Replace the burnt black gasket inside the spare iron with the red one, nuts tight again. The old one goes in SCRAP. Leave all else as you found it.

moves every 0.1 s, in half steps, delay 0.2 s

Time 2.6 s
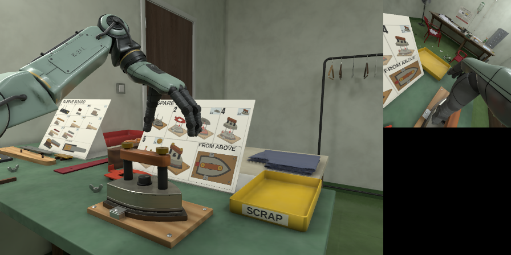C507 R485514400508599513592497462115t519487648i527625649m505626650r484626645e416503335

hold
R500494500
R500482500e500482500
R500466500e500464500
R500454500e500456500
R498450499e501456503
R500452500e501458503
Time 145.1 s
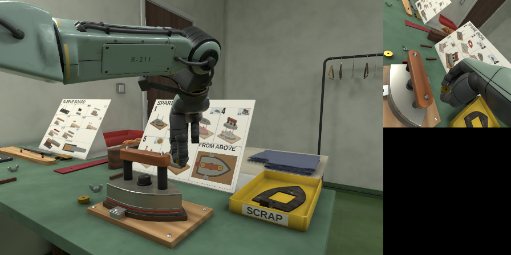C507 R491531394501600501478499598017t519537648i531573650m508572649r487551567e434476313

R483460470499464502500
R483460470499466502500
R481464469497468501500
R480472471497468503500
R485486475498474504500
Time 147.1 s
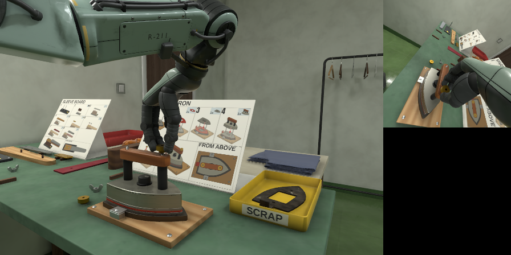C507 R482522381500600500430500571017t519537648i531573650m508572649r487551567e438473314

R500504500500570500500
R500504500501582498500
R500504500501584498500
R499504502500580500500
R500504500500576500500
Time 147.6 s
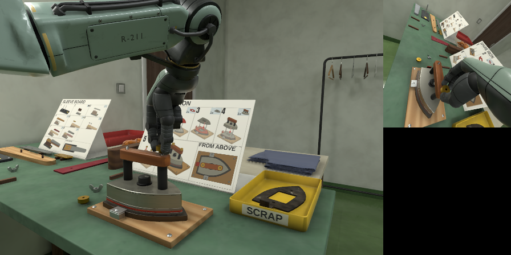C507 R482522381500600500474500597017t519537648i531573650m508572649r487551567e424483304

R500504500501572498500
R500504500501568498500
R500504500501566498500
R500504500500566500500
R500502500500564500500
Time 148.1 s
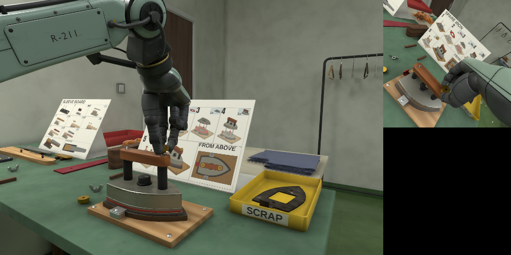C507 R482522381500600500542500591017t519536648i531573650m508572649r487551567e410488298

R500502500498564499500
R500502500498564499500
R500502500498564499500
R500502500498564499500
R500502500498566499500
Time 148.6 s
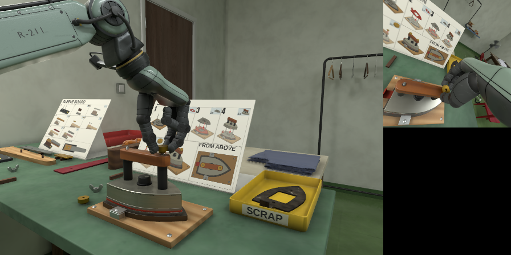C507 R482522381499600500587500549017t519537648i531573650m508572649r487551567e405489300

R500502500498570499500
R500502500500572500500
R500502500500578500500
R500502500497582501500
R500498500497560501500
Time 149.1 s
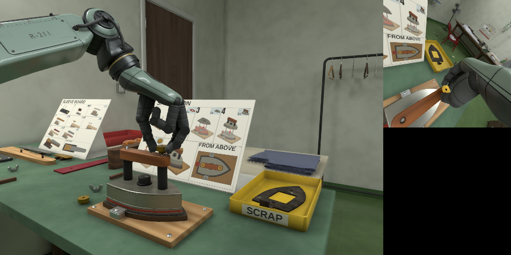C507 R482522381500600501599500483017t519537648i531573650m508572649r487551567e408485312

R500494500497526501500
R501492498
hold
hold
R498498499t502514496i499493498m500494498
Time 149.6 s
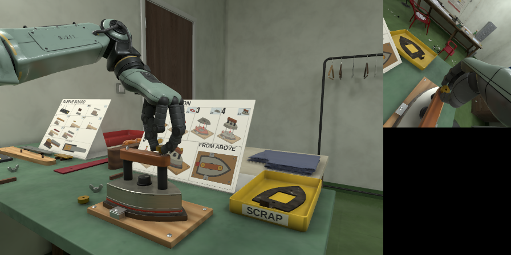C507 R482522381500600500586500450017t519536648i531573650m508572650r487551567e412481319

R498502499t500504499i500498499m500498499
Rt500499500i500501500m500501500
hold
Rt500499500i499501500m500501500
R500502500500494500500t500499500
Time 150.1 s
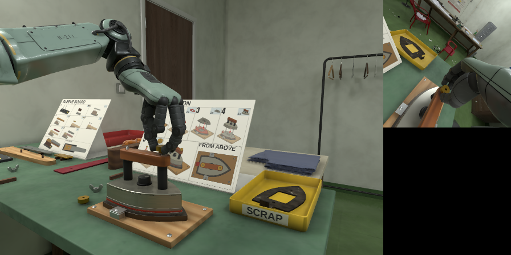C507 R482522381500600500586500450020t519535649i532575650m508574650r487551567e412481319

R500502500502464501500t500497500i500503500m500503500
R498500499502432501500t500493500i500508500m500509500r500498504
R498498499500422500500t500491500i500511500m500514499r500499506
R498498499501426498500t500492500i500510500m500512500r500499507
R501500498503428499500m500506500r500499507
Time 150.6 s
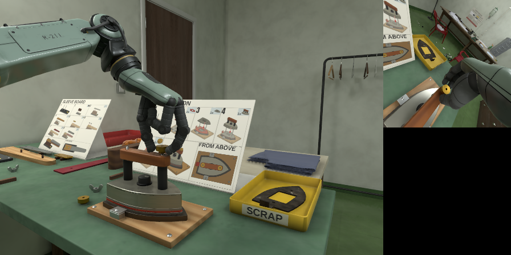C507 R482522381499600499600500490035t519528649i531582650m508583650r487550571e407486309

R500502500502430501500t501498500m500501500r500499506
R502500501502434501500m500499500r500499504
R502500501503438499500
R505500504503448499500
R515498520503470497500
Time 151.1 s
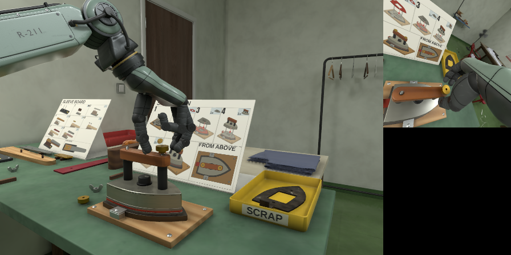C507 R482522381500600499585500553045t519524649i531588650m508588650r487549579e405489299

R521496531504490495500
R512500532503496499500
R506500529503496499500t500505500
R513500525501496498500t500509499
R522500519500496500500t499512499r500500501
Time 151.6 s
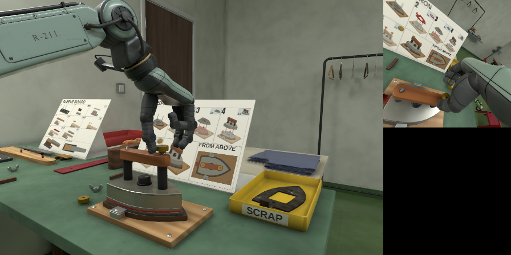C507 R485522387502600501575498566053t520516649i531588650m508588650r487549579e409488302

R529500509t498513499
R532500497501496498500t495513499
R527500484501494498500t492509499
R518500475t490504499
R504500471500496500500t492498500
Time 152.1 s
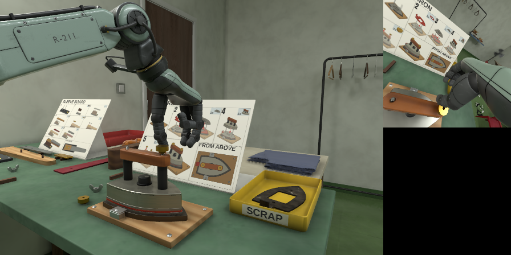C507 R491522390502600502573497568037t524532648i531588650m508588650r487549580e413486304

R493502473500494500500t494494500
R483504479t496491501
R476504485499496502500t499489501
R471504496499496502500t502488502
R472504503500496500500t506488502
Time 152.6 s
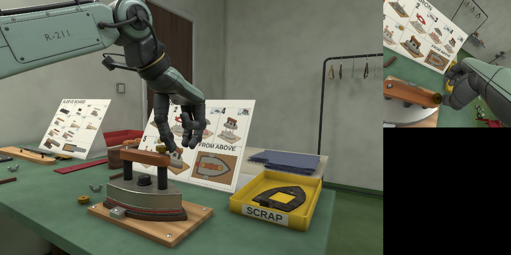C507 R490521384502600502570497571037t512532647i531588650m508588650r487549580e410488300

R480502506t509492502
Rt511497501
Rt510501501
Rt508504500
R502500501t506506500
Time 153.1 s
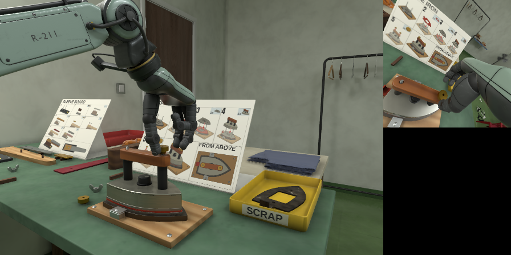C507 R486522384503600502568497573052t518517649i531588650m508588650r487549580e408488299

R498500505t504507499
R490500517500498500500t503509499
R491500529t502510499
R501498531500498500500t501511499
R513498525500496500500t499511499
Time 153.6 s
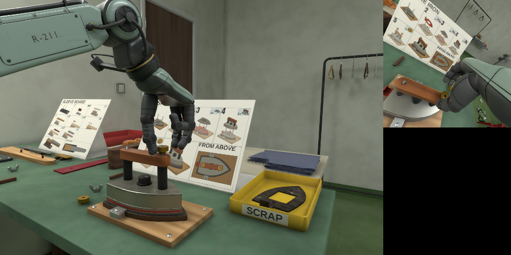C507 R484522387502600502567497574051t523518649i531588650m508588650r487549580e409488300

R520500518502496501500t497511499
R527500508502496501500t495508499
R528500497500496500500t494505499
R524500487500496500500t492501500
R515502476500496500500t493497500
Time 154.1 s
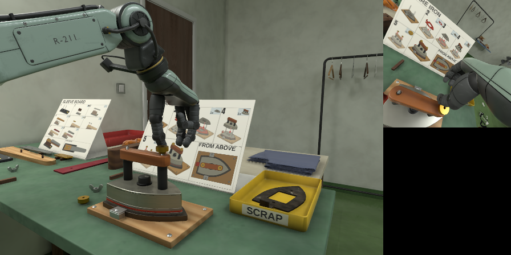C507 R489522391502600502564497576037t524532648i531588650m508588650r487549580e413486304

R503502473500496500500t494494501
R493502473500496500500t495491501
R484504477500496500500t497488502
R474504484499496502500t500486502
R468504494499496502500t503486502
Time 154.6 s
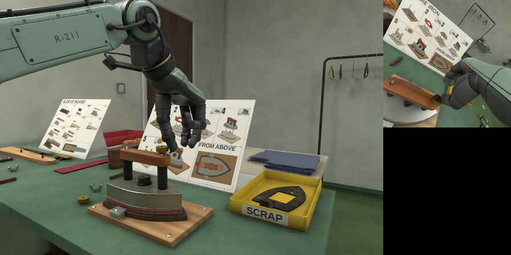C507 R490522385502600503561496579036t514533647i531588650m508588650r487549580e412487301

R468504507500496500500t506489501
R474502519500496500500t509494501
R483500527499496502500t509500501
R496500529499496502500t508505500
R508502526500496500500t506509500
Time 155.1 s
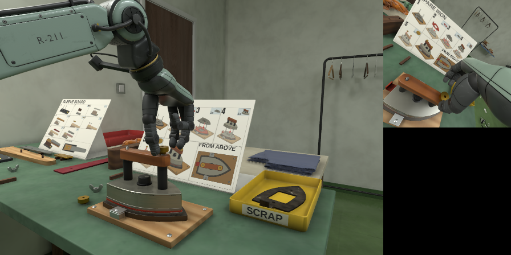C507 R484522387502600502558497582056t518513649i531588650m508588650r487549580e410488300

R517500521500496500500t503511499
R525498513500496500500t499513499
R528498502t495513499
R527500488500496500500t492510499
R521502479500494500500t489504499
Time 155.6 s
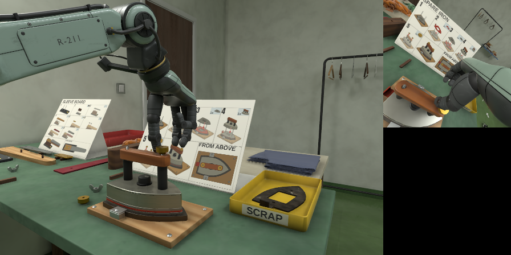C507 R487522392501600502555498584044t529525648i531588650m508588650r487549580e414486304

R511502472t489498500
R498502471500496500500t491493501
R486504474500494500500t494490502
R475504482500494500500t497488502
R468504492t501487502
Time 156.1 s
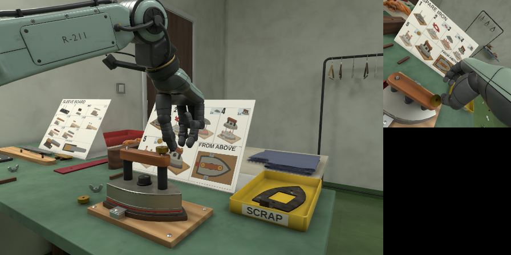C507 R490522386502600503551497586035t514534647i531588650m508588650r487549580e414487301

R468504503499496502500t505489501
R470502517499496502500t509494501
R479500526499496502500t510499501
R493500530500496500500t510505501
R505500528502496501500t508508500
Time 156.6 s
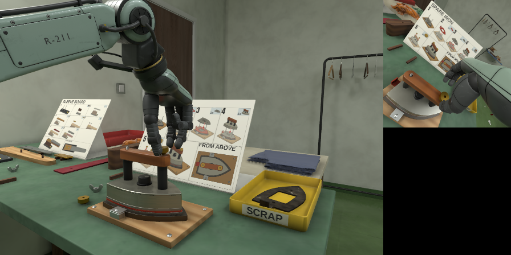C507 R483522387501600502547498588055t516514649i531588650m508588650r487549580e411487300

R516500523t504512499
R525500513500498500500t500513499
R529498504500496500500t496512499
R527498493500494500500t492509499
R524500480t490503499
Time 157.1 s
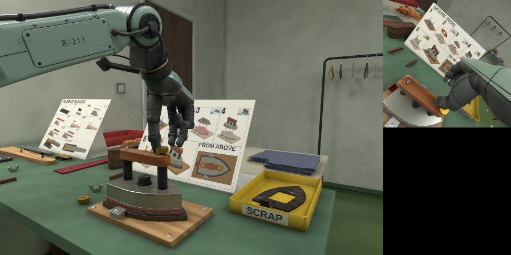C507 R486522392501600502544498590043t529526649i531588650m508588650r487549580e415485304

R514502474500496500500t490498500
R500502471500494500500t492493501
R486504474t494490501
R477504478500496500500t497488502
R470504489500496500500t501486502
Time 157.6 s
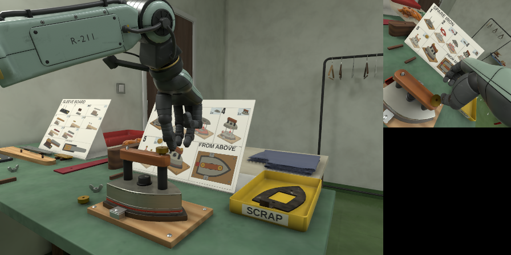C507 R489522387501600503540497592034t515535647i531588650m508588650r487549580e416486302

R467504500499496502500t506487502
R469502515499496502500t510492502
R476502524499496502500t511498501
R488502527500496500500t510504501
R502500529500496500500t507509500
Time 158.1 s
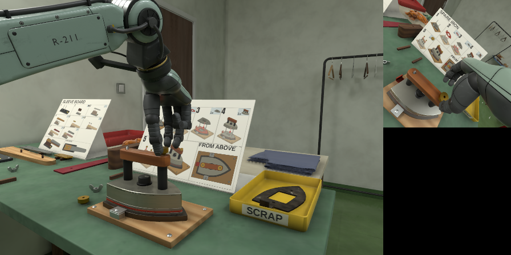C507 R482522387501600503536497593056t517513649i531588650m508588650r487549580e413487301

R515500525t504511499
R524498515500496500500t500512499
R526498505t496511499
R528500495500496500500t492508499
R525500483500494500500t490504499
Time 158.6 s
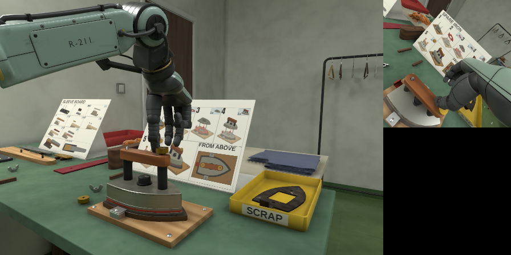C507 R485522393501600502533498595044t530525649i531588650m508588650r487549580e417485305

R516502474t489499500
R503502470500496500500t490494501
R489502471500494500500t493490502
R479504477t497488502
R471504487499496502500t501487502
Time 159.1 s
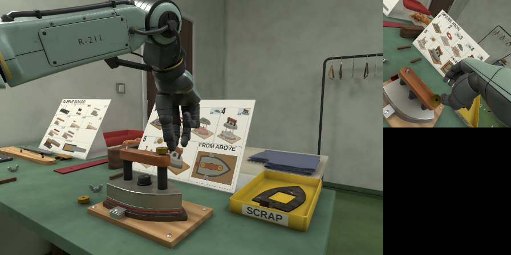C507 R488522387501600503528497596035t514534647i531588650m508588650r487549580e418485303

R469504497499496502500t506488502
R467504509499496502500t510492501
R473504521499496502500t513497501
R484500530500496500500t511504500
R497498530500496500500t508509500
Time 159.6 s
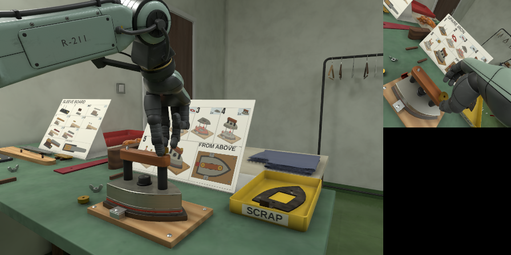C507 R481522387501600502524497597057t516512649i531588650m508588650r487549580e415486301

R511500525t503511500
R521500516502496501500t499511499
R527498508502496501500t496510499
R536498508500496500500t492509499
R544500514
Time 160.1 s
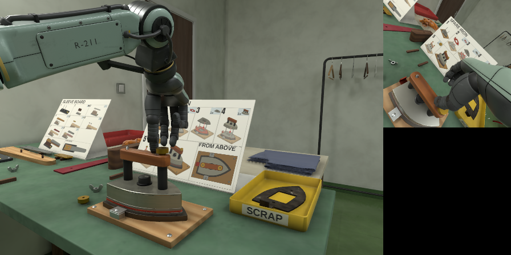C507 R483522393500600503521497598047t532522649i531588650m508588650r487549580e418484305

R548500500501494498500
R532502468t493499500
R508500449500496500500t497496500
R483496446500494500500
R465500456498494499500
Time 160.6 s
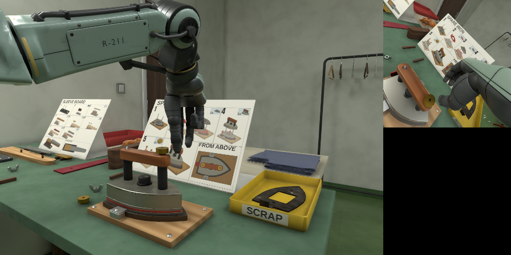C507 R492522388500600503517497599042t519527648i531588650m508588650r487549580e423483305

R455504473496496500500
R461506489495498502500
R477504496
R492502499
hold
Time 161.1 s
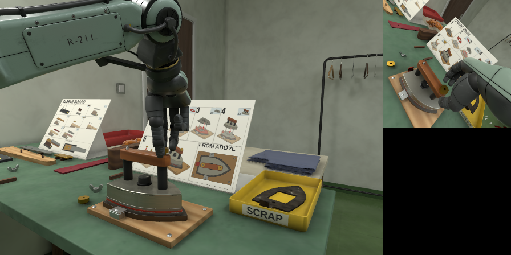C507 R483523381500600501513499599044t519525648i531588650m508588650r487549580e416486300

hold
R500500500
hold
hold
R500498500500468500500t500503500i499496500m500497500
R500498500500434500500t500504500i499494500m500495500
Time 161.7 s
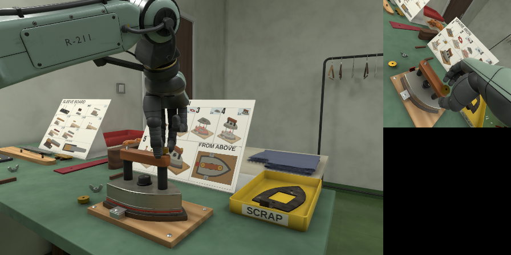C507 R482523381500600500513500599044t519525648i531588650m508588650r487549580e416486300

R504498502500424500500
R504502502500420500500t500503500i500494500m500495500
R502502501499420502500t500503500i500495500m500495500
R498502499499448502500i500495500m500495500
R498502499499482502500t500503500i500494500m500495500
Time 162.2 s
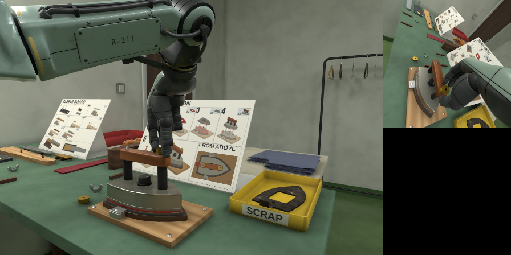C507 R483523381501600501452500588033t519529648i530581650m508582650r487549580e433477310

Rt500503500i500495500m500495500
Rt500503500i500494500m500495500
Rt500504500i500494499m500495500
Ri500499499m500501500
Ri500496499m500498499
